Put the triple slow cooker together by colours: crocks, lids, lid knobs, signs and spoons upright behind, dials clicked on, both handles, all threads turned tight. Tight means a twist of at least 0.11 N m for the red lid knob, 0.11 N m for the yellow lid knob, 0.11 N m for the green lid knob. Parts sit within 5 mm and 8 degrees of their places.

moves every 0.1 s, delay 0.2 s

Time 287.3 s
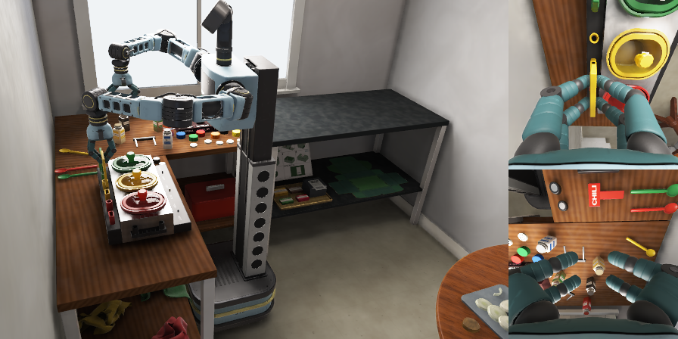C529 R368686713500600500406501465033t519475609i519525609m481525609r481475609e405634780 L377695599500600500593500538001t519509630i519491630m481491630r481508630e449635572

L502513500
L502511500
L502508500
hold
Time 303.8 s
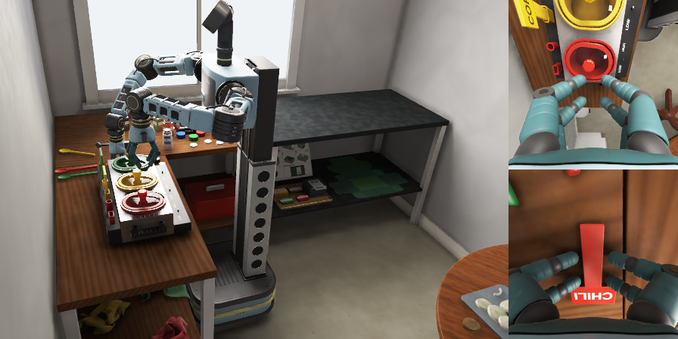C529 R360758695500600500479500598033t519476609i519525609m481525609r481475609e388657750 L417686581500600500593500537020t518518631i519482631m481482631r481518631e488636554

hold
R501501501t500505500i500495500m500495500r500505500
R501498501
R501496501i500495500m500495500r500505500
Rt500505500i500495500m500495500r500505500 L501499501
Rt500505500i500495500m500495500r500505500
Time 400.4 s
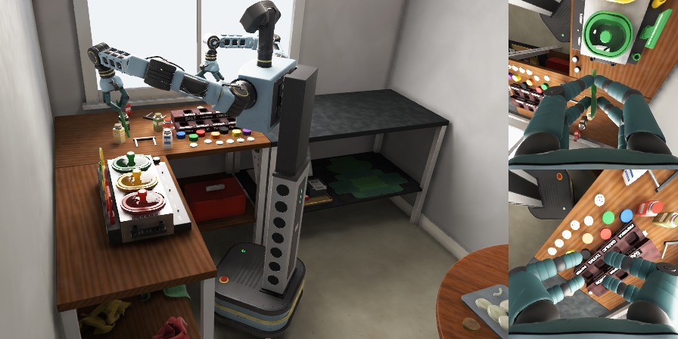C529 R457686777498600495408500539024t519480609i519520609m481520609r481480609e530636806 L374672663518598512415521453000t519508630i519494631m481491631r481513631e429621613

L464504469496509509500
L475510479
L486513488
L494510495
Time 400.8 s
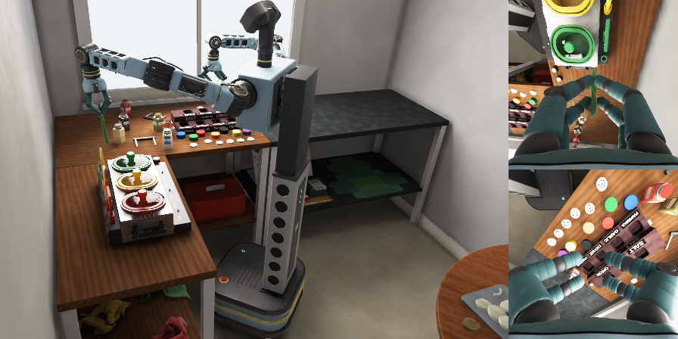C529 R460686781500600499408501539024t519480609i519520609m481520609r481480609e532637806 L360672650507600504407508464000t519508630i519494631m481491631r481513631e427623617

L499505497500501501500
L501501498
hold
hold
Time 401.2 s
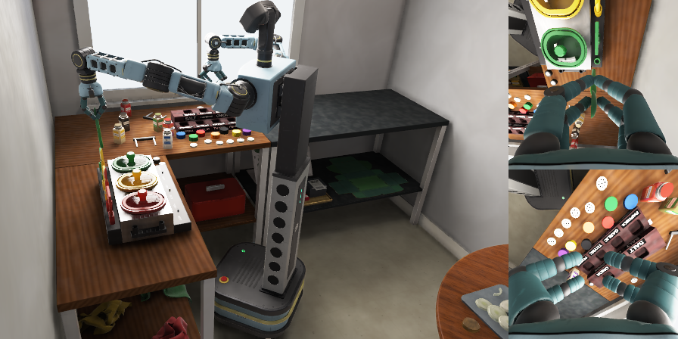C529 R460686782501600500408501539024t519480609i519520609m481520609r481480609e532637806 L358675648506600503406506466000t519508630i519494631m481491631r481513631e426625618

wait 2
L503506498500500501500
L503514496499500502500
L504523493499501504500
L504529491499501504500
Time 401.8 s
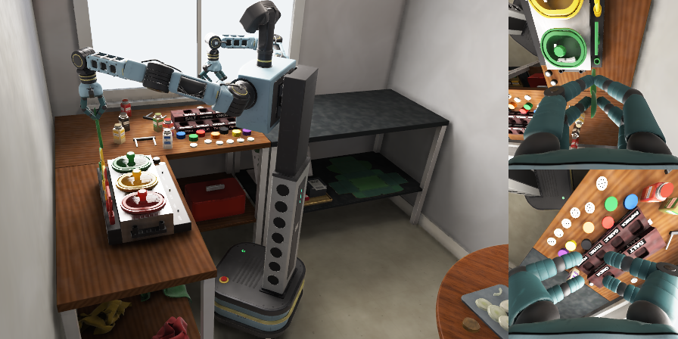C529 R460686782501600500408501539024t519480609i519520609m481520609r481480609e532637806 L358675648505600503406506466000t519508630i519494631m481491631r481513631e426625617

L504528491499501504500
L504525493
L503520496
L502517498500500501500
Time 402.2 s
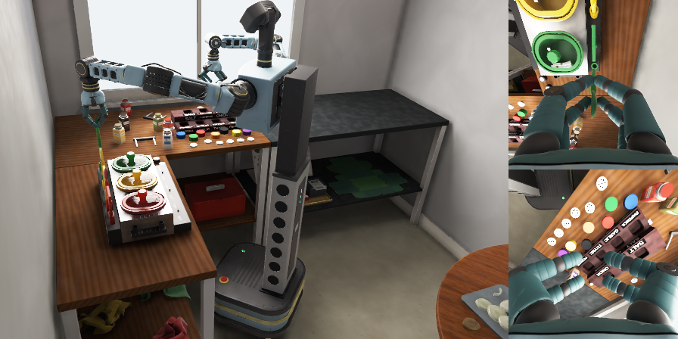C529 R460686781501600500408501539024t519480609i519520609m481520609r481480609e532637806 L359685645501600501406502467000t519508630i519494631m481491631r481513631e427627610

L502515499
L501512499
L502508499
hold
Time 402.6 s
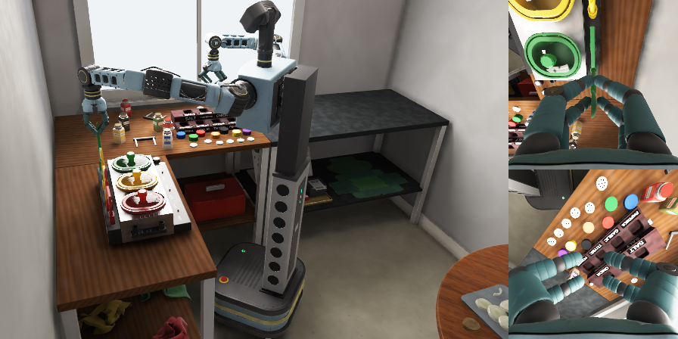C529 R460686782501600500408501539024t519480609i519520609m481520609r481480609e532637806 L359691645500600501406501467000t519508630i519494631m481491631r481513631e427629609

hold
hold
L501499500
hold
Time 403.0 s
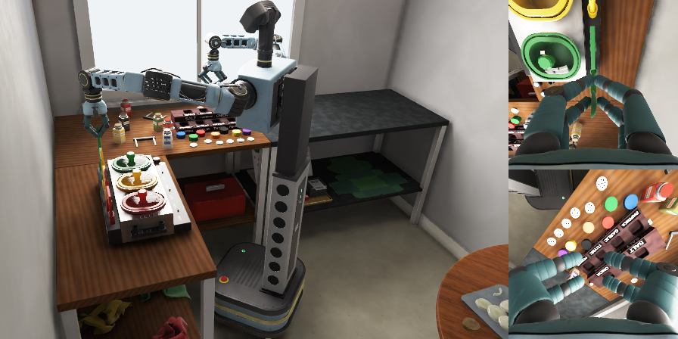C529 R460686782501600500408501539024t519480609i519520609m481520609r481480609e532637806 L359692645500600501406500467000t519508630i519494631m481491631r481513631e427629609

L501503500
L501509500
L501515500
L501518499
L502517499
L502513499
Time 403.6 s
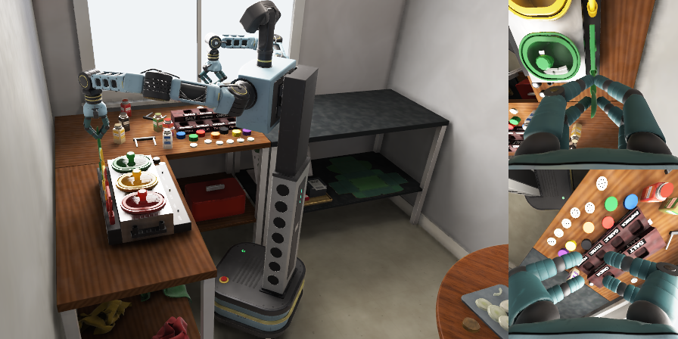C529 R460686782501600500408501539024t519480609i519520609m481520609r481480609e532637806 L359695645500600501406500467000t519508630i519494631m481491631r481513631e427630609

L502509499
hold
hold
hold
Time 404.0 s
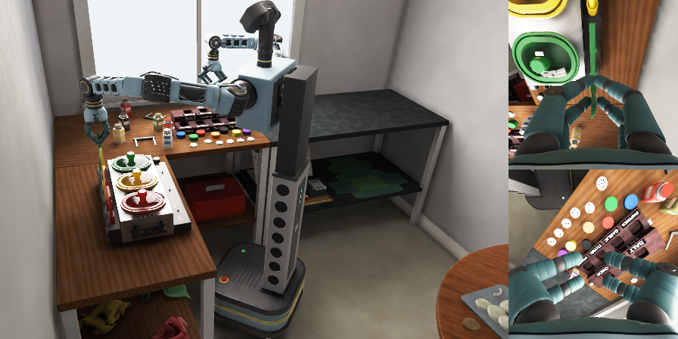C529 R460686782501600500408501539024t519480609i519520609m481520609r481480609e532637806 L359700645500600501406501467000t519508630i519494631m481491631r481513631e426632609

hold
Lt500499500i500502499m500503499r500496499
Lt500504500i500496499m500498499r500500499
Lt500509501i500489501m500492500r500504500
Lt500510500i500488500m500491500r500506500
Lm500492500
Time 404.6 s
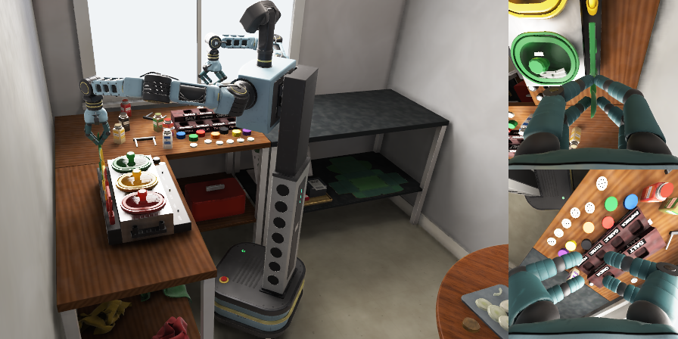C529 R460686782501600500408501539024t519480609i519520609m481520609r481480609e532637806 L359700645500600501406500467000t519509631i519493630m481490631r481513631e426632609

Lt500504500
Li500497500m500498500
hold
hold
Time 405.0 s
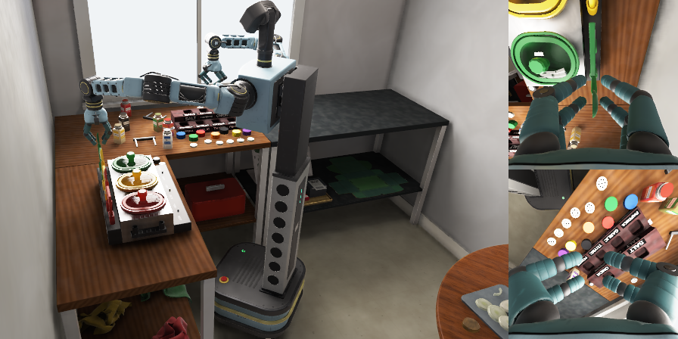C529 R460686782501600500408501539024t519480609i519520609m481520609r481480609e532637806 L359700645500600501406500467020t519518631i519482631m481481631r481519631e426632609

hold
hold
hold
hold
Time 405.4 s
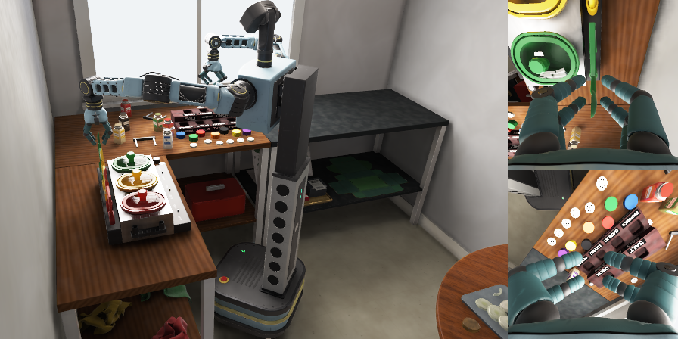C529 R460686782501600500408501539024t519480609i519520609m481520609r481480609e532637806 L359700645500600501406500467021t519519631i519481631m481481631r481519631e426632609

hold
hold
hold
L501492500t500512500i500488500m500488500r500512500
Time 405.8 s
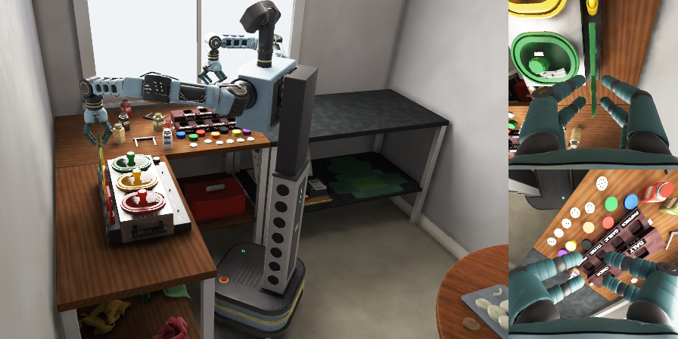C529 R460686782501600500408501539024t519480609i519520609m481520609r481480609e532637806 L359700645500600501406500467021t519519631i519481631m481481631r481519631e426632609

L501483500t500515500i500485500m500485500r500515500
L502471502
L506464505
L516466519500502500500i500497500
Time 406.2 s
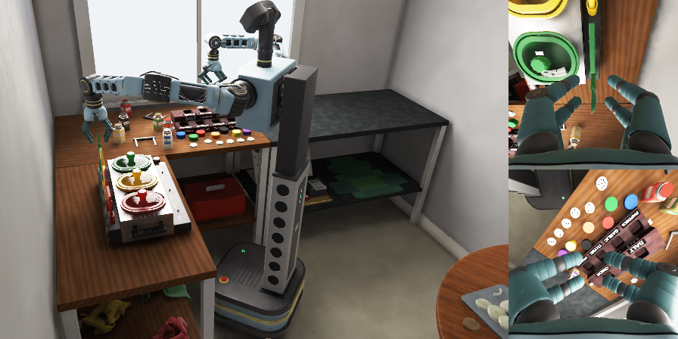C529 R460686782501600500408501539024t519480609i519520609m481520609r481480609e532637806 L359697645500600501406500467042t519530631i519471631m481471631r481529631e426631609

L527474534500503500500
L537485547499505500500
L542493554499507500500
L544497557500508500500
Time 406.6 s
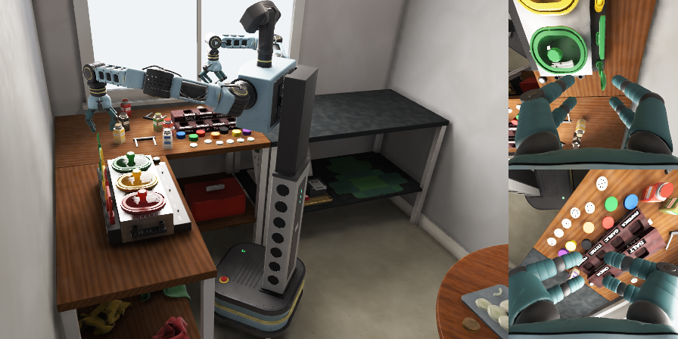C529 R460686781501600500408501539024t519480609i519520609m481520609r481480609e532637806 L363687652500600501405500469050t519533631i519467631m481466631r481533631e428627609

L545499558500509500500
L545499559501510499500
L546500559501511499500
L545502559501511499500
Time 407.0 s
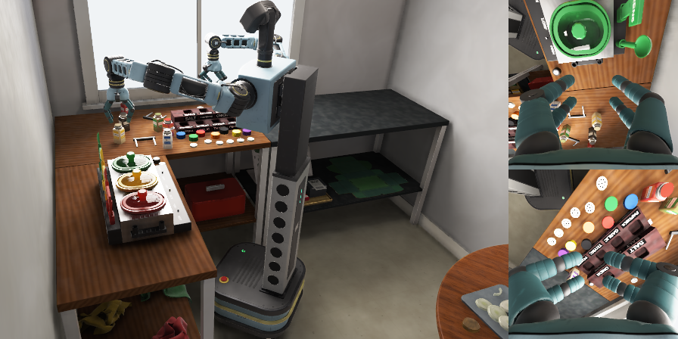C529 R460686782501600500408501539024t519480609i519520609m481520609r481480609e532637806 L376686671499600500403499477050t519533631i519467631m481466631r481534631e428623613

L545505558500511500500e499495539
L544512556500511500500e500498541
L542521554500511500500
L536535547501511500500
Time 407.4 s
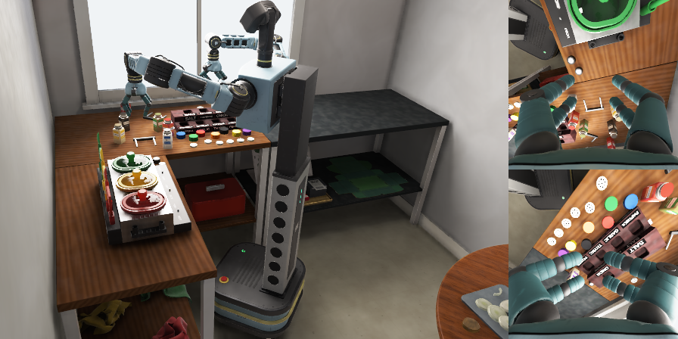C529 R460686782501600500408501539024t519480609i519520609m481520609r481480609e532637806 L389687691500600500401500489050t519533631i519467631m481466631r481534631e427622622

L530548538501511500500
L521559526501511500500
L514566516501510500500
L508568508501509500500
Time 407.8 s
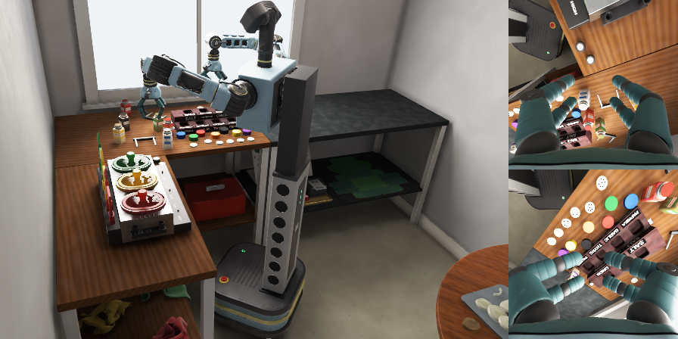C529 R460686782501600500408501539024t519480609i519520609m481520609r481480609e532637806 L401701708499600499400500503050t519533631i519467631m481466631r481534631e425626638

L504567502501508500500
L501560499501506500500
L500552498501505500500
L500539498
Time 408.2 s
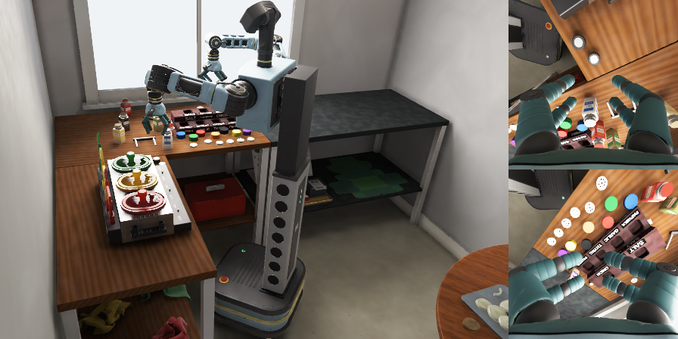C529 R460686782501600500408501539024t519480609i519520609m481520609r481480609e532637806 L402720710500600500401500511050t519533631i519467631m481466631r481534631e424634642

L500528498501502501500
L500516498
hold
L501502498500500500500
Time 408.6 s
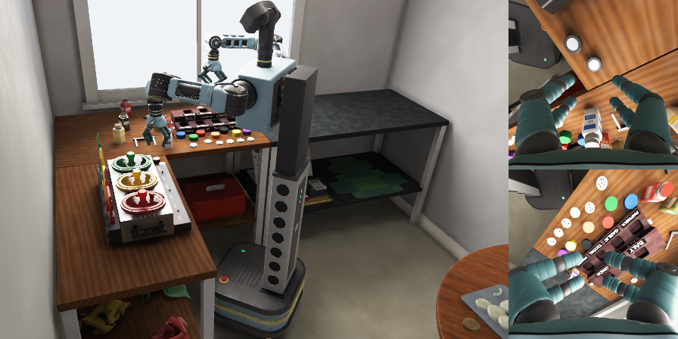C529 R460686782501600500408501539024t519480609i519520609m481520609r481480609e532637806 L402733710500600500401500515050t519533631i519467631m481466631r481534631e424643645

hold
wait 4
L500499497
hold
hold
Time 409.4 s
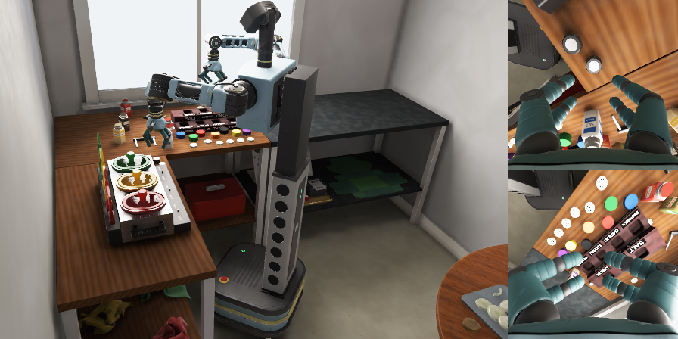C529 R460686782501600500408501539024t519480609i519520609m481520609r481480609e532637806 L402734710500600500401500515050t519533631i519467631m481466631r481534631e424643645

hold
L500500499
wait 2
L503501495
L507503490
L512506483e498493490
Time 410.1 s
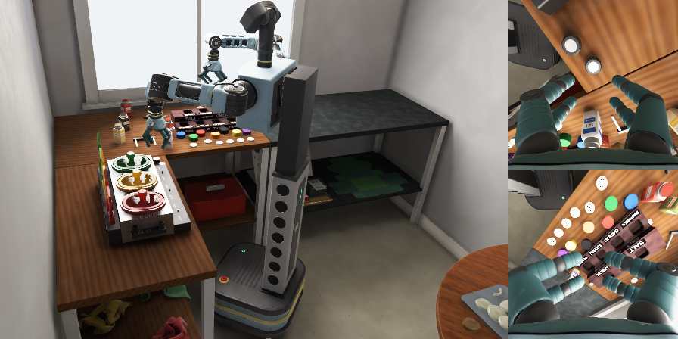C529 R460686782501600500408501539024t519480609i519520609m481520609r481480609e532637806 L402734710500600500401500515050t519533631i519467631m481466631r481534631e424644645

L515508478e497493486
L517509475
L517509476
L514508480
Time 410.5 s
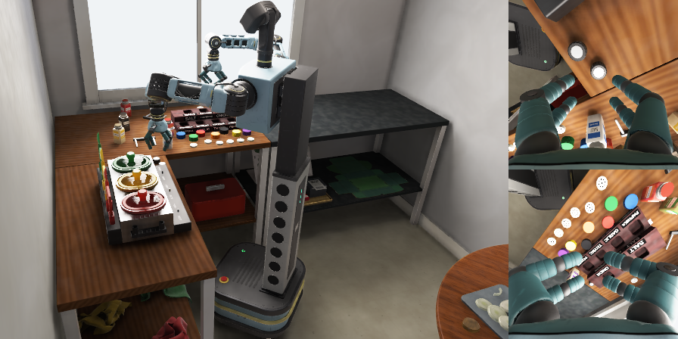C529 R460686782501600500408501539024t519480609i519520609m481520609r481480609e532637806 L406736705499600500401499515050t519533631i519467631m481466631r481534631e423641640

L510506485e498503488
L506503491e498506492
Le499505496
hold
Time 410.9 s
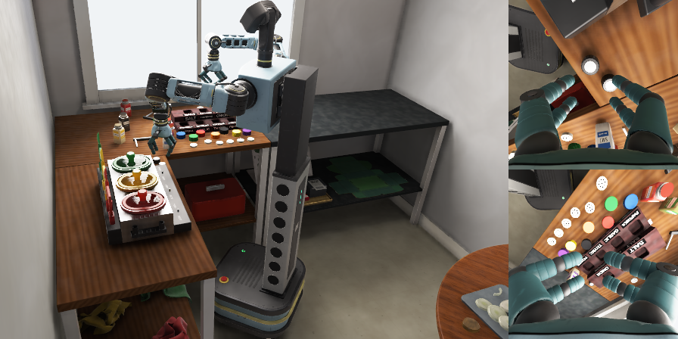C529 R460686782501600500408501539024t519480609i519520609m481520609r481480609e532637806 L410739699499600500401499515050t519533631i519467631m481466631r481534631e422641636

hold
hold
hold
L501505499t500497500i500505500m500505500r500494500
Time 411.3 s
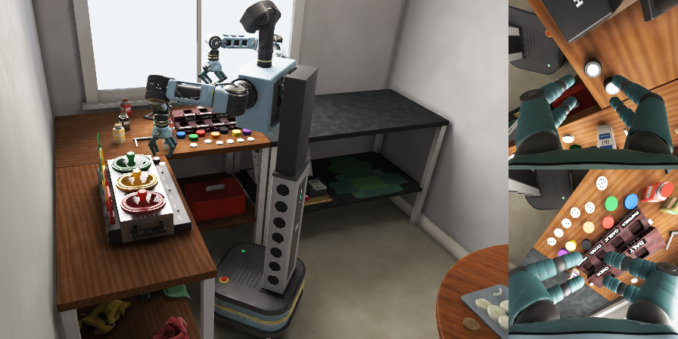C529 R460686782501600500408501539024t519480609i519520609m481520609r481480609e532637806 L411739699500600500401500515050t519533631i519467631m481466631r481534631e422642635

L501511499t500487498i500520496m500520496r500480496
L501519499t500494499i500509499m500509499r500491499
L501523499500501500500t500501500i500498500m500498500r500503500
L501524499m500491502e501521503
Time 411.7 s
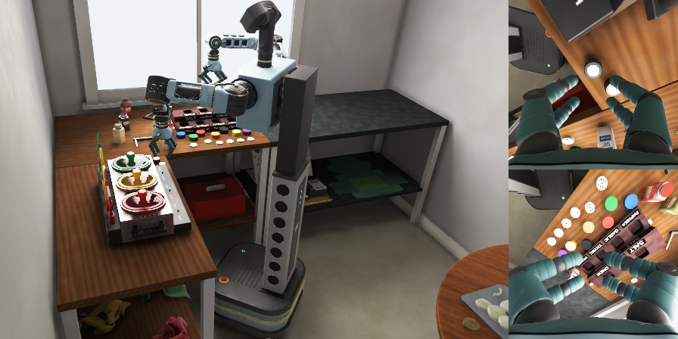C529 R460686782501600500408501539024t519480609i519520609m481520609r481480609e532637806 L411741699500600500401500515035t519527630i519476630m481475630r481524630e422642636

L501522498r500508501e501522501
L501518498i500496501e501518499
L501514498
L501514498
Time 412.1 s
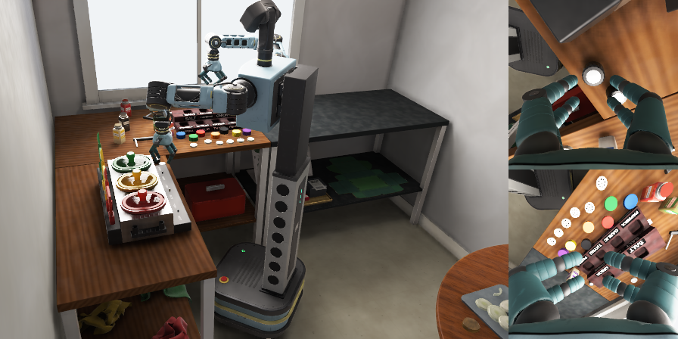C529 R460686782500600500408501539024t519480609i519520609m481520609r481480609e532636806 L411748699499600500401499516044t519531631i519470631m481470631r481529630e422649637

Lr500503502
Lr500503504
hold
L502511498498500497500r500505505
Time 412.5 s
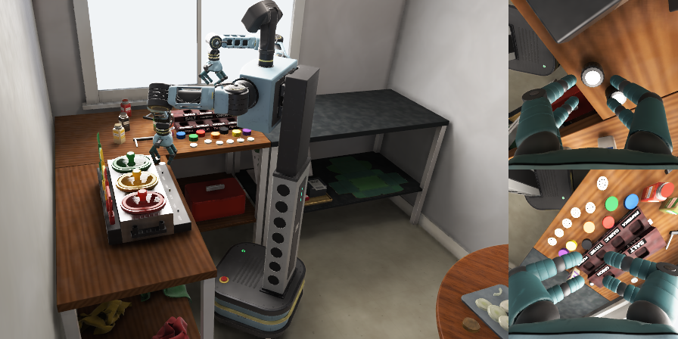C529 R460686782500600500408501539024t519480609i519520609m481520609r481480609e532637806 L411749699497600502401497516045t519531631i519469631m481469631r481528628e422650637

Lr500506506
L502508498t500503501i500497500m500497500r500510506
L502503498t500503500r500512505
L502494498r500513505
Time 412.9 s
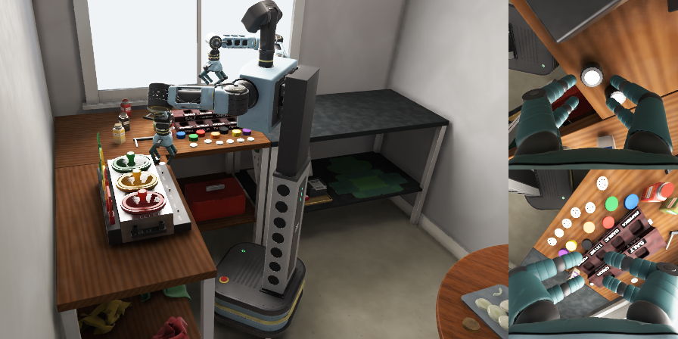C529 R461686781500600500408501539024t519480609i519520609m481520609r481480609e532637806 L410748699497600502401496515045t519531631i519469631m481469631r481528629e422649636

L501483498i500499500r500513504
L500473498r500512502
L501464499r500503499
L502465498r500496497
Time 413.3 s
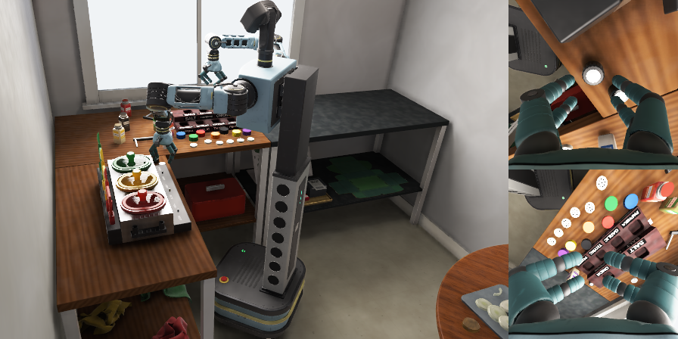C529 R459687782501600499408501539024t519480609i519520609m481520609r481480609e532637806 L410745699499600501401499516051t519534631i519467631m481467631r481539634e422647635

L502472498r500493497
L501482499
L500491499
hold
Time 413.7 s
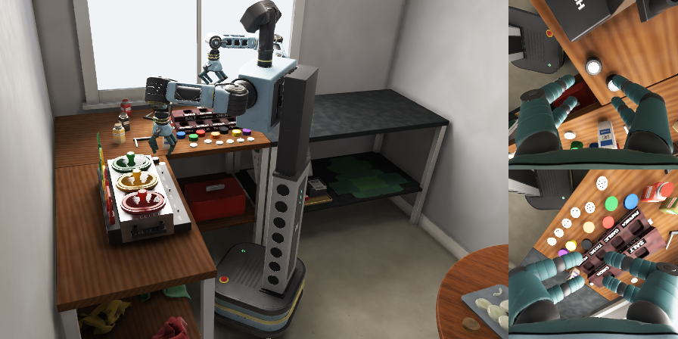C529 R460686782500600500408501539024t519480609i519520609m481520609r481480609e532637806 L411735699499600500401499516051t519534631i519467631m481467631r481535632e422643633

hold
hold
L501493499
L500487500
L495479505
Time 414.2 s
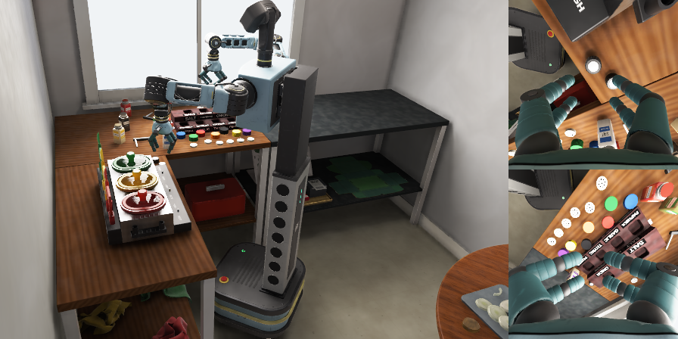C529 R460686782501600500408501539024t519480609i519520609m481520609r481480609e532637806 L411734699500600500401500516051t519534631i519467631m481467631r481534631e422642632

L490476512
L482481522
L477492529
L478508527
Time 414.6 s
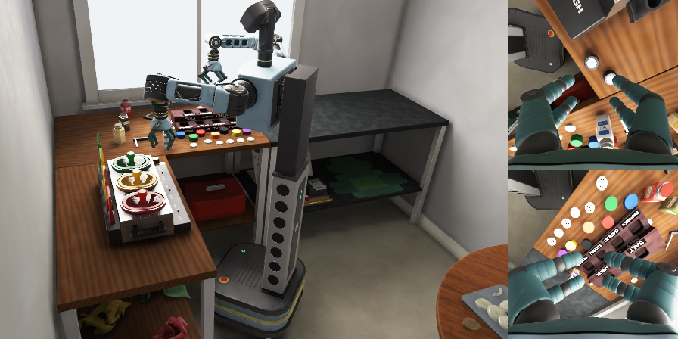C529 R460686782501600500408501539024t519480609i519520609m481520609r481480609e532637806 L409729700500600500401500516051t519534631i519467631m481467631r481533631e422639632

L483519520
L491522511
L496519504
L499512500
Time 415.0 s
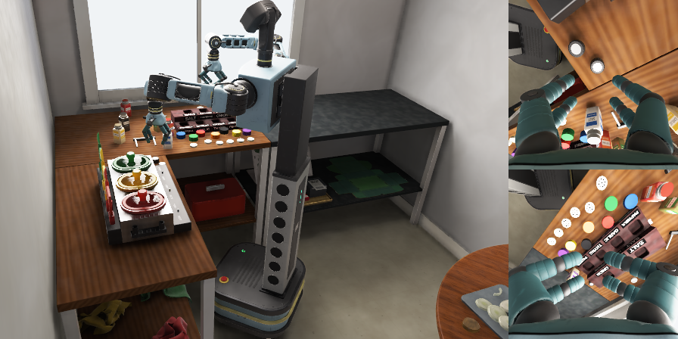C529 R460686782501600500408501539024t519480609i519520609m481520609r481480609e532637806 L402730709501600500401501516051t519534631i519467631m481467631r481533631e423645642

hold
hold
hold
L501500499
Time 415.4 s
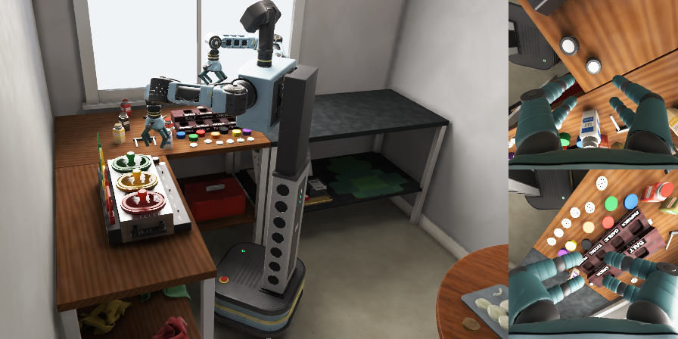C529 R460686782501600500408501539024t519480609i519520609m481520609r481480609e532637806 L401734710500600500401500516051t519534631i519467631m481467631r481533631e423646644

hold
L501504499t500497500i500506499m500506499r500495499
L501511499t500486497i500521495m500521495r500479495
L500521499t500494500i500509499m500510499r500491499
L500530499t500501501i500497501m500497501r500502501
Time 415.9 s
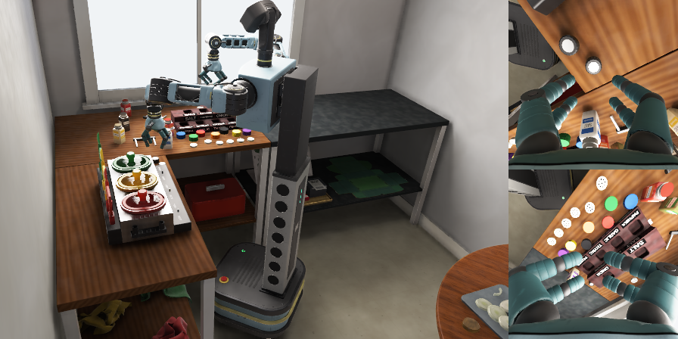C529 R460686782501600500408501539024t519480609i519520609m481520609r481480609e532637806 L401735710500600500401500516042t519530630i519472630m481472630r481529630e424647644

L500534499
L501533499
L501528499
L501522499m500498500r500502500
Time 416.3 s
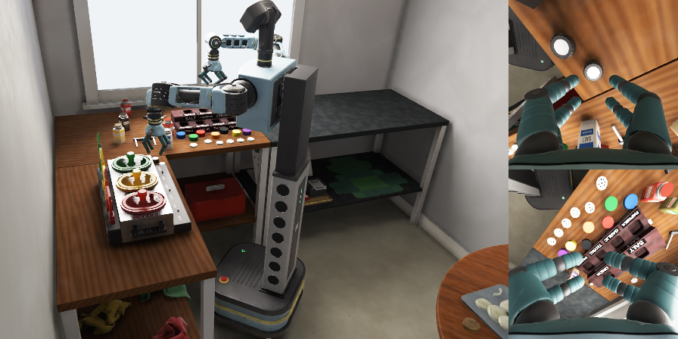C529 R460686782501600500408501539024t519480609i519520609m481520609r481480609e532637806 L401745710500600500401500516043t519530631i519471631m481471631r481529631e425653647

L501515499
hold
hold
hold
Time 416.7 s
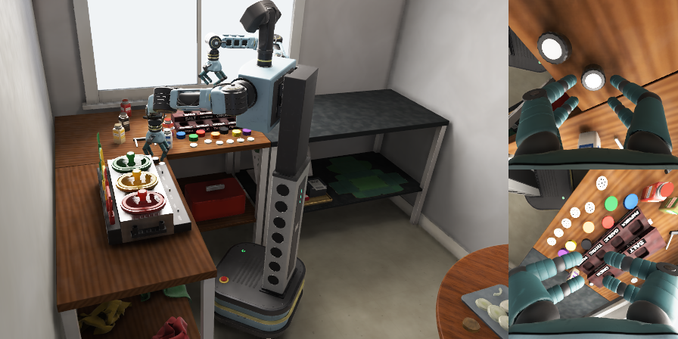C529 R460686782501600500408501539024t519480609i519520609m481520609r481480609e532637806 L401751710500600500401500516045t519531631i519469631m481469631r481531631e426657648

hold
Lt500494500i500506500m500506500r500494500
Lt500496499i500506499m500506499r500494499
Lt500482495i500526492m500526492r500474492
Lt500495500i500505500m500505500r500495500
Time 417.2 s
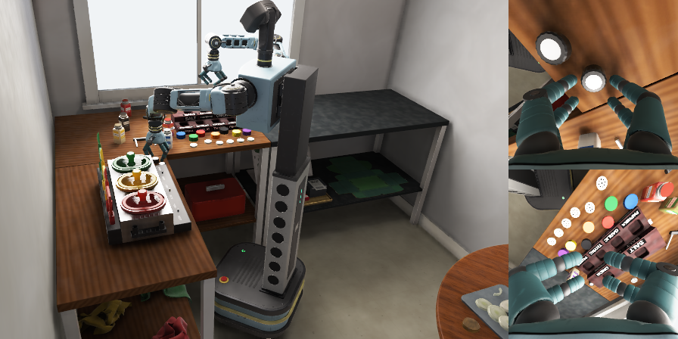C529 R460686782501600500408501539024t519480609i519520609m481520609r481480609e532637806 L401751710500600500401500516038t519527631i519473631m481472631r481528631e426658648

Lt500501501i500498501m500503501r500498501
Lt500492498i500513497m500506499r500494499
Lt500476490i500537482m500530484r500470485
Lt500464479i500551462m500546464r500455465
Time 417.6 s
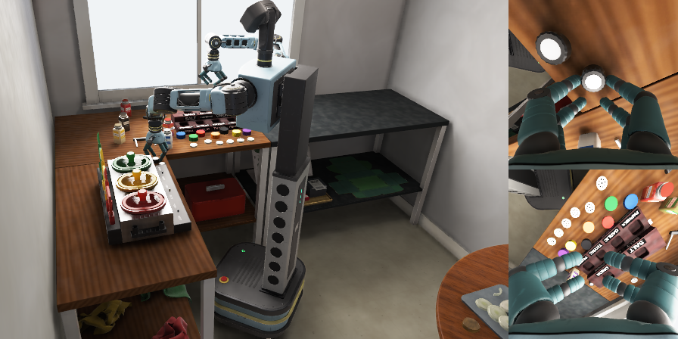C529 R460686782501600500408501539024t519480609i519520609m481520609r481480609e532637806 L401751710500600500401500516032t519524631i519476631m481481630r481519630e426657648

L500499499t500464479i500551459m500539466r500461467
L500492499i500551461m500532474r500468474
L501483499t500467483i500550463m500530476r500470476
L501470499t500468484i500549465m500529478r500471478
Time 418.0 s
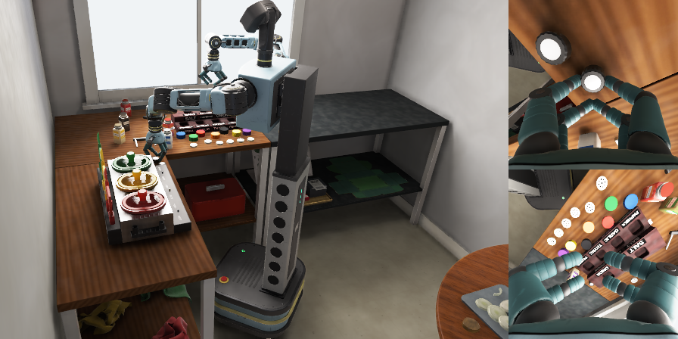C529 R460686782501600500408501539024t519480609i519520609m481520609r481480609e532637806 L401751710500600500401500516026t519521629i519478631m481496625r481505625e426657648

L501459498500502500500t500469485i500548467r500472479e494474493
L500447498500505500500t500470486i500547469m500527480r500473480
L500438498500508500500t500471486i500546470m500526481r500474481
L500430498500511500500t500472487i500545471m500525482r500475482
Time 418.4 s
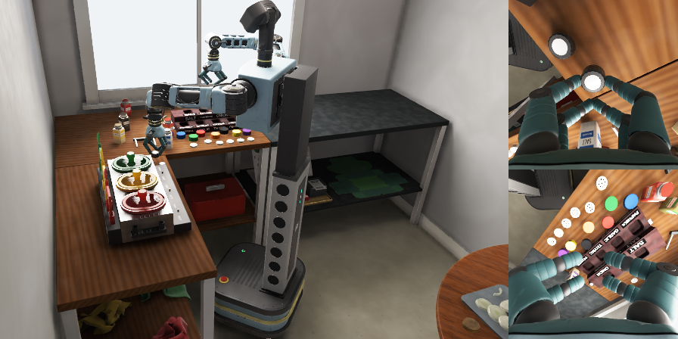C529 R460686782501600500408501539024t519480609i519520609m481520609r481480609e532637806 L401740710500600500402499517026t519521629i519478631m481496625r481505625e424650645

L501426499500513499500i500544472m500524483r500476483
L501424499499515499500t500473488i500543473r500476484
L501424498499516499500m500524484
L500424495499518500500m500523484
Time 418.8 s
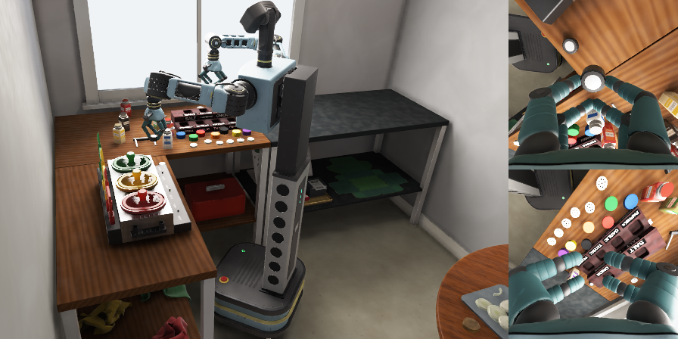C529 R460686782501600500408501539024t519480609i519520609m481520609r481480609e532637806 L401720710499600501404499528026t519521629i519478631m481495625r481505625e423640641

L498425490500519500500i500543474
L494429481500520499500
L488435469500521499500t500474489i500542474m500523484r500477484e504475474
L483446456499522499500
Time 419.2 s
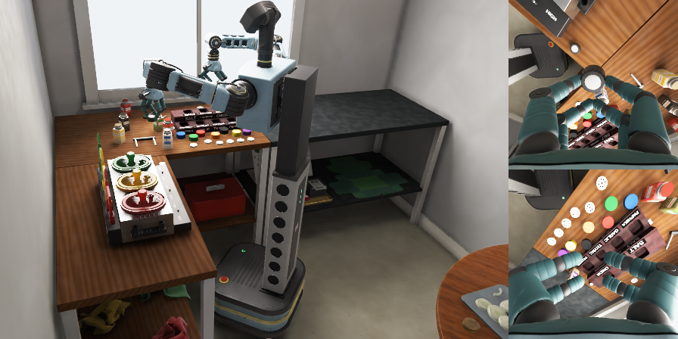C529 R460686782501600500408501539024t519480609i519520609m481520609r481480609e532637806 L400693708499600501413499549026t519521629i519478631m481495626r481505626e425628635

L479458445499522500500
L476473436499522500500i500542475m500522485r500478485
L474484431500522500500
L472493429500522499500
